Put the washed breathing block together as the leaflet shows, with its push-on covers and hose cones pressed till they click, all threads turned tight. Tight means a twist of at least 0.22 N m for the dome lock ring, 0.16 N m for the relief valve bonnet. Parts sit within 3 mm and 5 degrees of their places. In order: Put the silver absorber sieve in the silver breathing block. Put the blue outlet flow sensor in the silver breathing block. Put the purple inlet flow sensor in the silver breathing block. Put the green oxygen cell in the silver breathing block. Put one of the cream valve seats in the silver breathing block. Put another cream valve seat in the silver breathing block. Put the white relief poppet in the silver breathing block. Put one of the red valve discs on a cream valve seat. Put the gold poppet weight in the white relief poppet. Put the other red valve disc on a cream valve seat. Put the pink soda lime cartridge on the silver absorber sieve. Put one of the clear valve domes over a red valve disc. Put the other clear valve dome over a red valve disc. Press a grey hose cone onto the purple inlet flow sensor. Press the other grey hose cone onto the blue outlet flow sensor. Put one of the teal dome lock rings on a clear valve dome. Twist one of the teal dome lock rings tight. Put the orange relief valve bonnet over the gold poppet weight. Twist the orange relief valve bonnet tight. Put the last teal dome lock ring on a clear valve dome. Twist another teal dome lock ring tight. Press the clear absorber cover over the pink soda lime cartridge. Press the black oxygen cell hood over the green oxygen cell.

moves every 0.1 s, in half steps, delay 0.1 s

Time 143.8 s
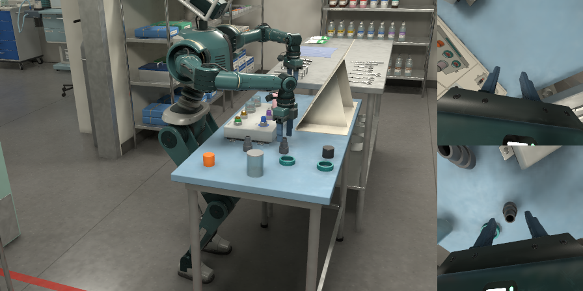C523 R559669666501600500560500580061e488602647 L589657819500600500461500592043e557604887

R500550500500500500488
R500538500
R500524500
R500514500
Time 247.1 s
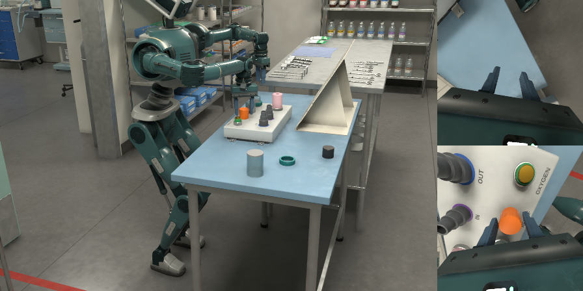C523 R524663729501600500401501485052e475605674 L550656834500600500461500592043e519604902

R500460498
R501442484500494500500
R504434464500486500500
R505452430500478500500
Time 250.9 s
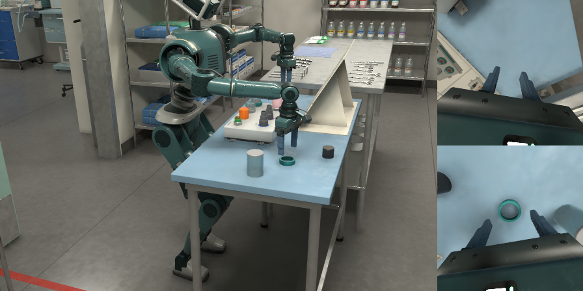C523 R558669641501600500440500420082e485607651 L581656822500600500461500592043e550604890

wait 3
R500514500
R500528502
R500538502
R500542502500500500487
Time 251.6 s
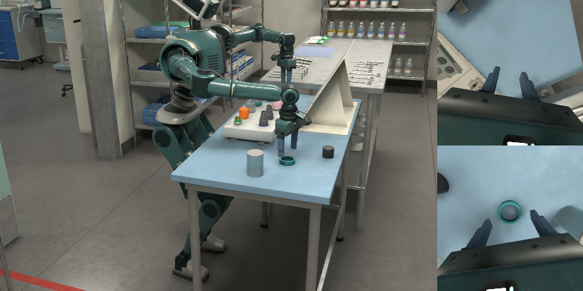C523 R558672641501600500440500420082e485609651 L581656822500600500461500592043e550604890

R500536500
R500526500
R500516500
R500508500
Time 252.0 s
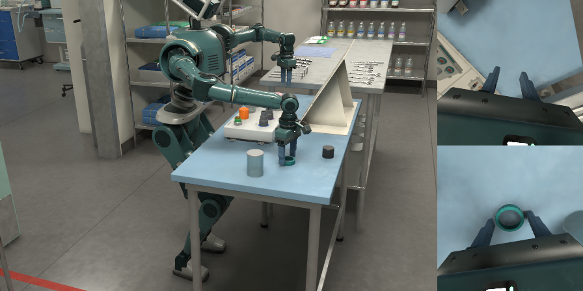C523 R558679641500600500440500420069e486612652 L581656822500600500461500592043e550604890

hold
hold
R500500500500500500484
hold
hold
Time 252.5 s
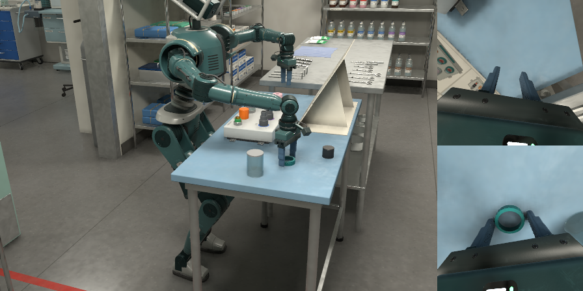C523 R558680641501600500440500420068e486612652 L581656822500600500461500592043e550604890

hold
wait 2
R500500502500500500496
hold
R500500500
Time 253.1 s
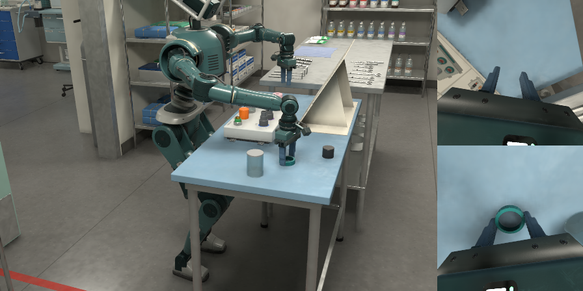C523 R558680641501600500440500420057e486612652 L581656822500600500461500592043e550604890

hold
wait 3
R500484502
R500466506500496500500
R495450522500470500500
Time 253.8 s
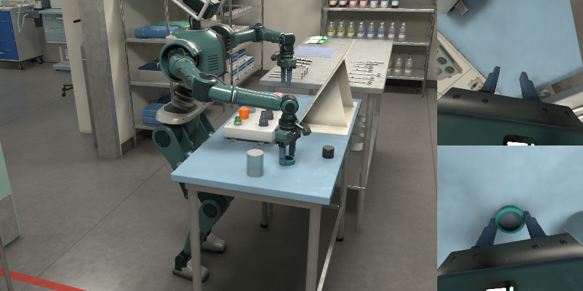C523 R558679642500600500440500420057e486612651 L581656822500600500461500592043e550604890

R490442540500440500500
R485442555502422500500
R483446567502416502500
R482452575500414502500
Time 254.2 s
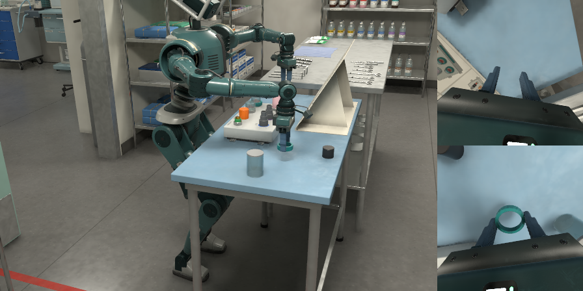C523 R556667650501600500475500403057e482607650 L581656822500600500461500592043e550604890

R480456579502412500500
R480460581502412500500e498482498
R480464581502412502500e504482502
R480468583502412502500e508486502
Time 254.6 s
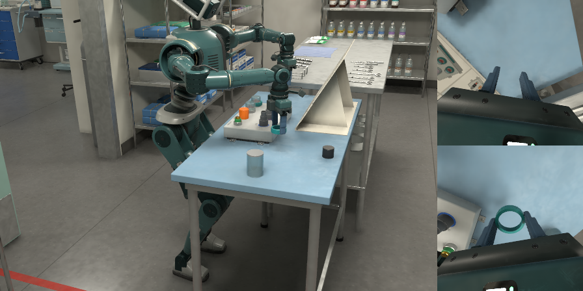C523 R552658667501600500540500408057e480604649 L581656822500600500461500592043e550604890

R478470585502414500500e512488505
R480470585500414500500
R480474585500412502500
R478476587502412502500
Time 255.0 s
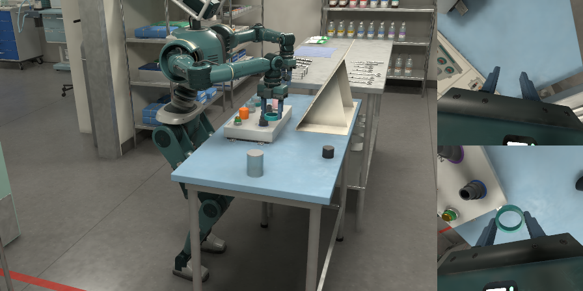C523 R548651686500600500588500453057e483601650 L581656822500600500461500592043e550604890

R478478589502412500500
R478480587502414500500
R478482587500414500500
R480486589500412500500e551484529
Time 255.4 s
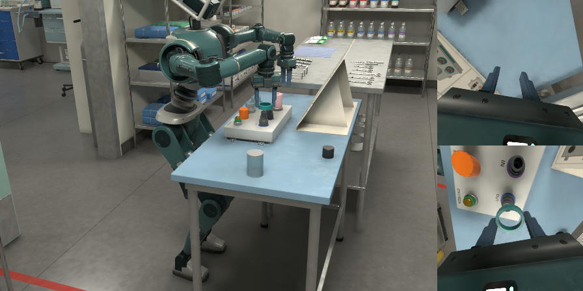C523 R543646705500600500598500519057e491599653 L581656822500600500461500592043e550604890

R477490591502412502500
R478494589502414502500
R478498589502414500500
R478502589502412500500
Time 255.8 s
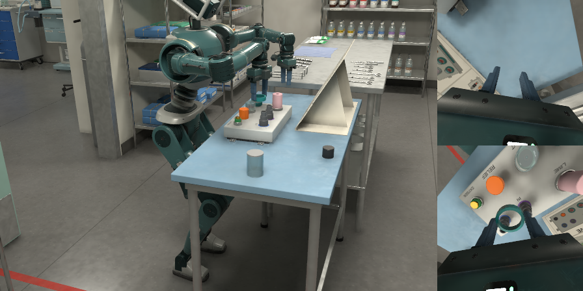C523 R538644725500600499565501576057e503597661 L581656822500600500461500592043e550604890

R478510589502414500500
R480520579502420500500
R483528565502432500500
R488530545502458498500
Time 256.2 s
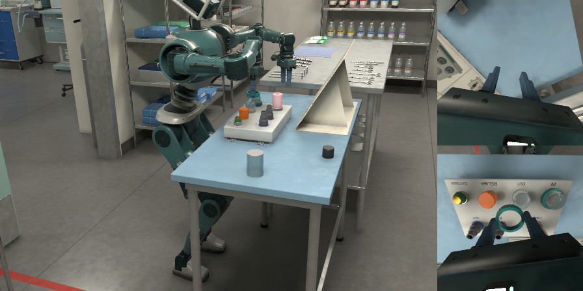C523 R534646743500600499505501600057e516599672 L581656822500600500461500592043e550604890

R493530528500484498500
R495526514e508506508
R498520504
R500512500
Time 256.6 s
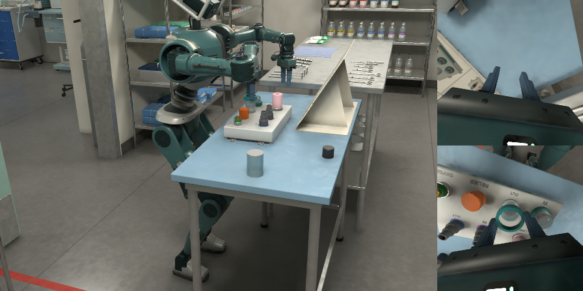C523 R532652751501600500486500599057e521602678 L581656822500600500461500592043e550604890

R500506500
hold
hold
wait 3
R500504500
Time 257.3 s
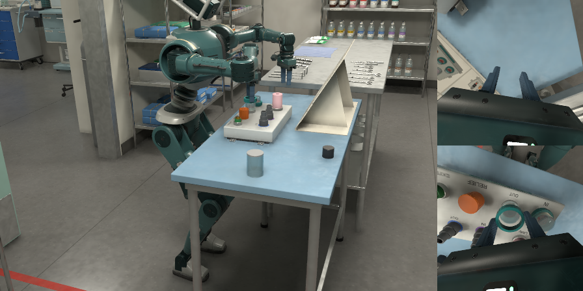C523 R532654751501600500486500599057e521603678 L581656822500600500461500592043e550604890

R502508498
R500510498
R500510500
R500510500
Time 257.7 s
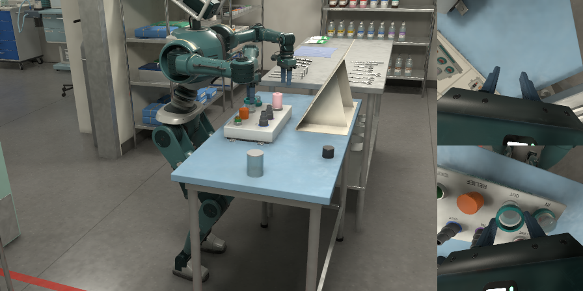C523 R532656750501600500486500599057e521603678 L581656822500600500461500592043e550604890

R500510500
R500510500
R500512500
R500512500
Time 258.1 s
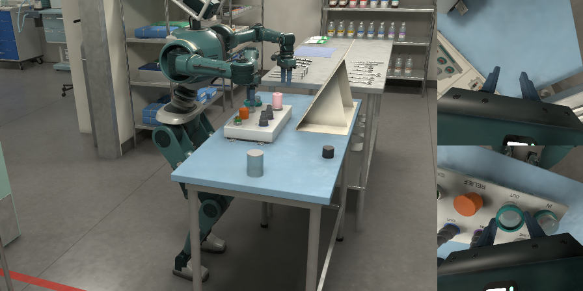C523 R532658750501600500486500599057e521605678 L581656822500600500461500592043e550604890

R500510500
R500510500
R500510500
R500510500
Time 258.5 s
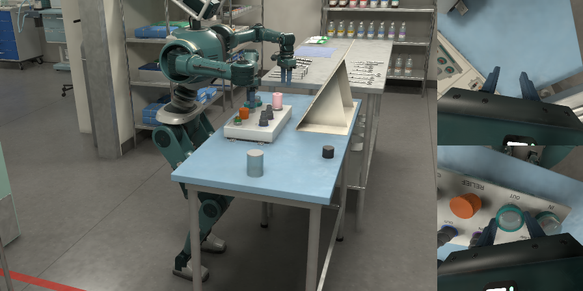C523 R532660750501600500486500599057e521606678 L581656822500600500461500592043e550604890

R500510500
R500512500
R500512500
R500510500
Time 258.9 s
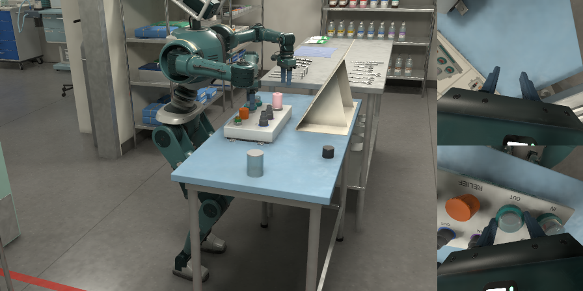C523 R532663750500600500486500599057e520607678 L581656822500600500461500592043e550604890

R500510500
R500500500
hold
hold
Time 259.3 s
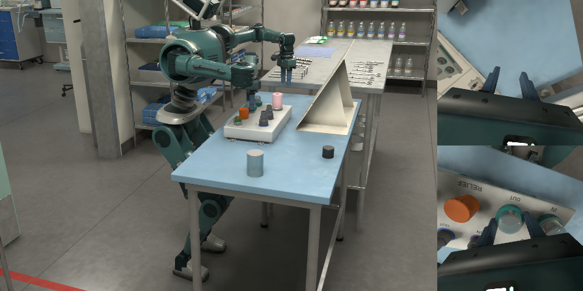C523 R532663750501600500486500599057e520608678 L581656822500600500461500592043e550604890

hold
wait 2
R500500500500544500500
R500500500500588500500
R500500500500602500500
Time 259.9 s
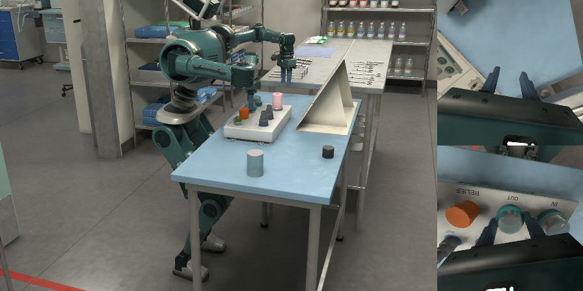C523 R532663750501600500509500600057e520608678 L581656822500600500461500592043e550604890

R500500500500602500500
R500500500500602500500
R500500502500604500500
R502500502500604500500
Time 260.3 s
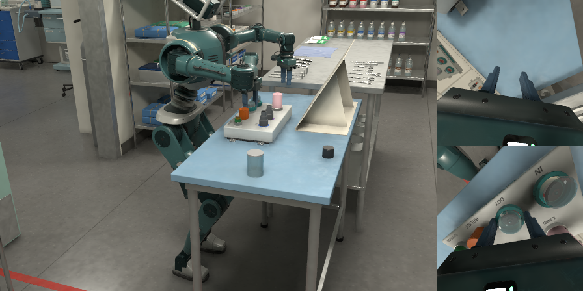C523 R532663750500600499577500564057e520610678 L581656822500600500461500592043e550604890

R502500502500604500500
R502500502500604500500
R502500502500604500500
R502500502500604500500
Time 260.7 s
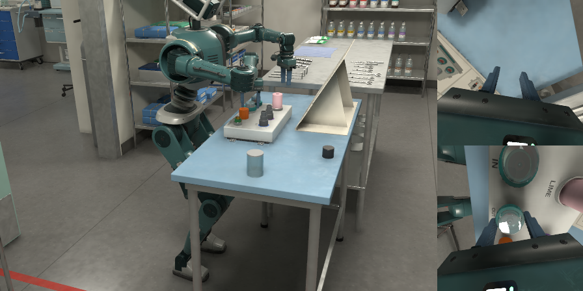C523 R532664750500600499600500490057e520612678 L581656822500600500461500592043e550604890

R502500502500604500500
R504500502500604498500
R504500502500604498500e500502500
R504500502500604498500
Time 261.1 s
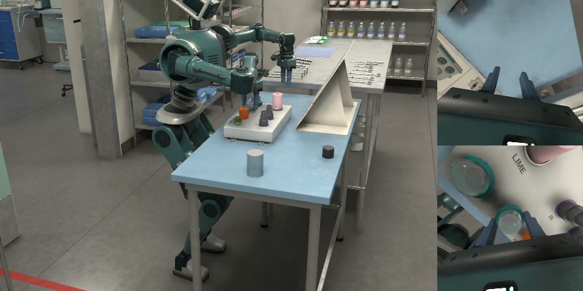C523 R532664750500600499563500423057e520614678 L581656822500600500461500592043e550604890

R504500502500602498500
R504500500500604498500
R504500500500604498500
R504500500500604500500
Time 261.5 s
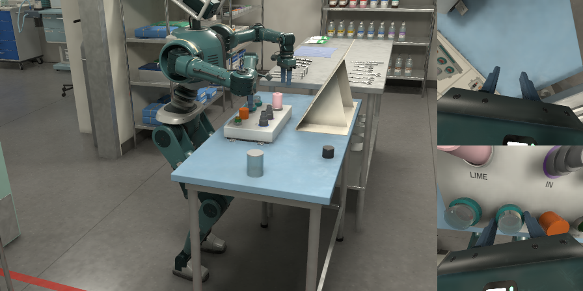C523 R532664750500600500490500401057e520615678 L581656822500600500461500592043e550604890

R504500500500604500500
R504500500498604500500
R504500500498604500500
R504500498498604500500
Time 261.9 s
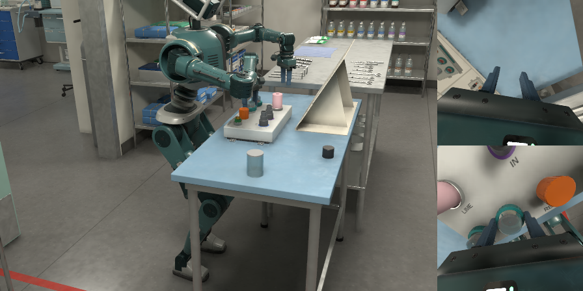C523 R532664751500600500422500437057e519618678 L581656822500600500461500592043e550604890

R504500498498596500510e500504500
R502500498498560500507
R500500500500520500500
R500500500500502500500
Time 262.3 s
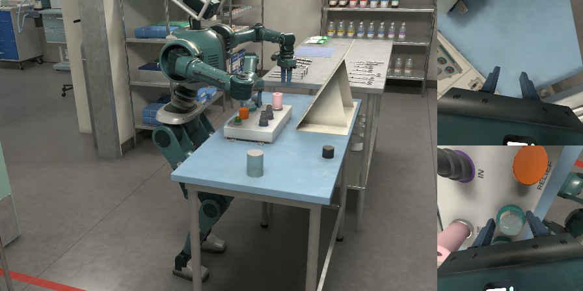C523 R532664750501600500401500488064e519619678 L581656822500600500461500592043e550604890

R500500500500492500500
R500500500500454500500
R500500500500412500500
R500500500500394500500
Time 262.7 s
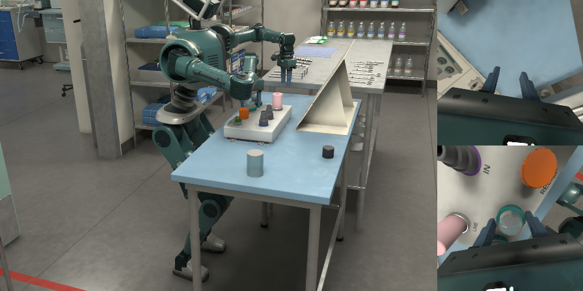C523 R532664750501600500406501465064e519619678 L581656822500600500461500592043e550604890

R500500500500392500500
R500500500500392500500
R500500500500392500500
R500500500500390500500
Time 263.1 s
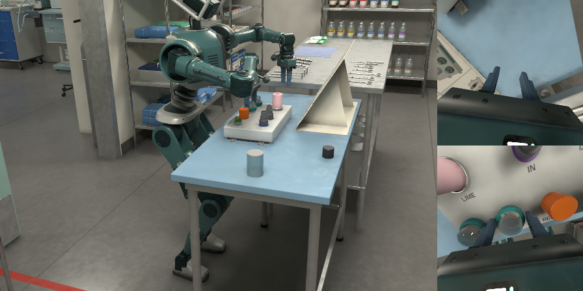C523 R532664750500600500462500408064e520617678 L581656822500600500461500592043e550604890

R500500500500390500500
R500500500500392498500
R500500500500392498500
R500500500500390500500
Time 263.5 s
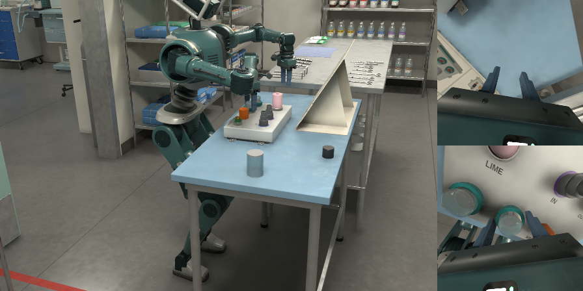C523 R532664750501600500543499410064e520614678 L581656822500600500461500592043e550604890

R500500500500392500500
R500500500500392500500
R500500500500390500500
R500500500500390500500
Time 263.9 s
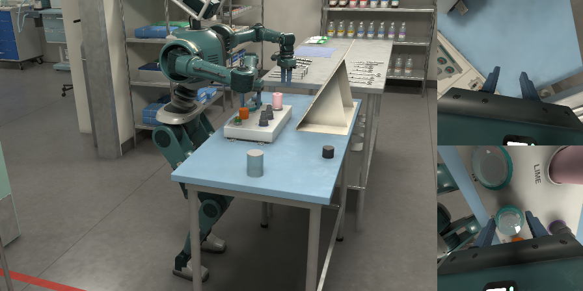C523 R532664750501600500596499470064e520612678 L581656822500600500461500592043e550604890

R500500500500392500500
R500500500500392500500
R500500500500392500500
R500500500500390502500
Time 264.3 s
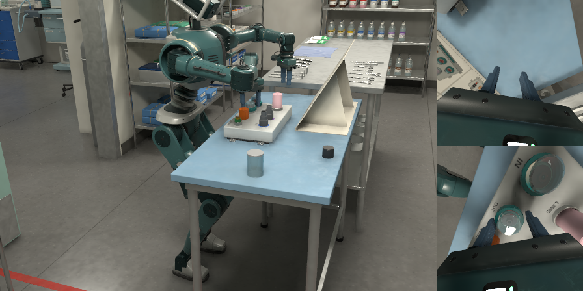C523 R532664750501600500586499550064e520611678 L581656822500600500461500592043e550604890

R500500500500390502500
R500500500500392500500
R500500500500392498500
R500500500500390500500
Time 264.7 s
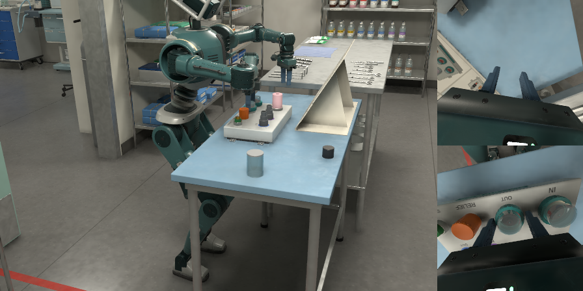C523 R532664750500600500521500598064e520609678 L581656822500600500461500592043e550604890

R500500498500390500500
R500500500500392500500
R500500500500392500500
R500500500500392500500
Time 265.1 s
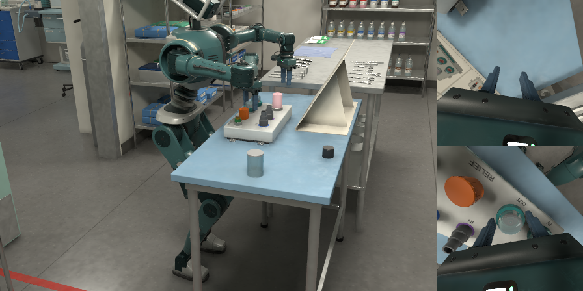C523 R532664750500600500442500581064e520608678 L581656822500600500461500592043e550604890

R500500500500398500500
R500500500500436500500
hold
hold
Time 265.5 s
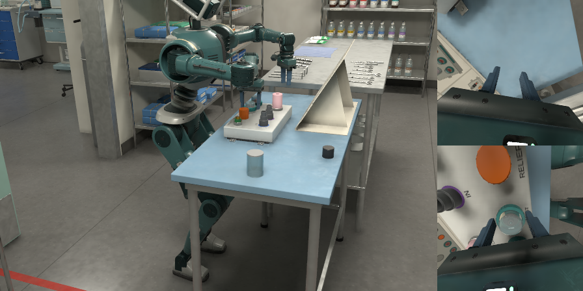C523 R532664750500600500406500535064e520607678 L581656822500600500461500592043e550604890

R500500500500500500489
hold
hold
hold
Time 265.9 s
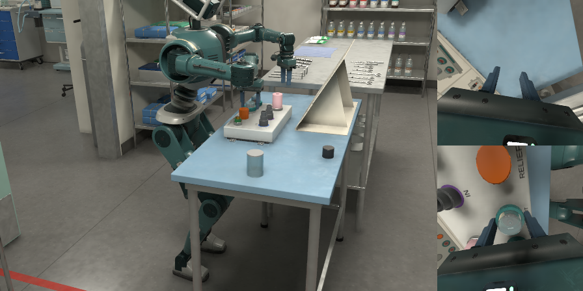C523 R532664751500600500406500535057e520607678 L581656822500600500461500592043e550604890

hold
R502500498500500498495
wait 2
R502500498498544500500
R502500498498588500500e502496502
R502500498500602498500
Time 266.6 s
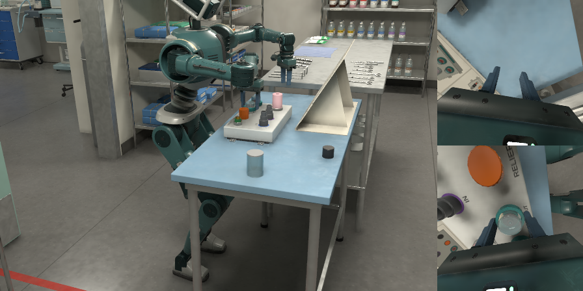C523 R532664751500600500416500555057e520608678 L581656822500600500461500592043e550604890

R502500500500602498500
R502500500498604500500
R502500500498604500500
R502500500500602500500
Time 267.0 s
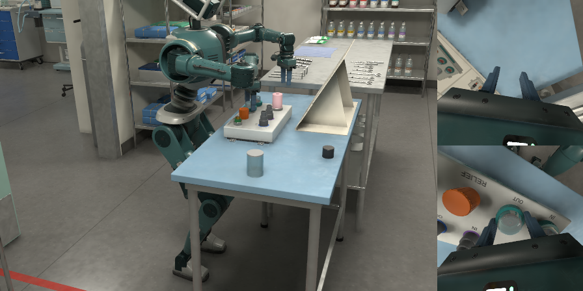C523 R532664750500600500479500598057e520608678 L581656822500600500461500592043e550604890

R502500500500602498500
R502500500498602498500
R502500500500602500500
R502500500500602500500
